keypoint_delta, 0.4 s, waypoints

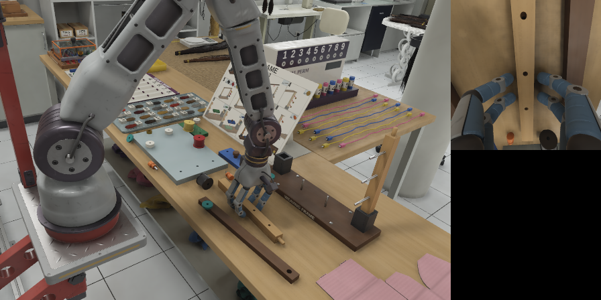R 110 630 779, -3 100 4, -84 0 -54, 36, tips 19 -26 146, 18 26 147, -18 26 146, -18 -25 147. Base. Camera 648, 4 51 86, 100 -8 0

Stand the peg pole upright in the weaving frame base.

R500500500490500493510500507t500506500i500492500m500494500r500508500 B500500500
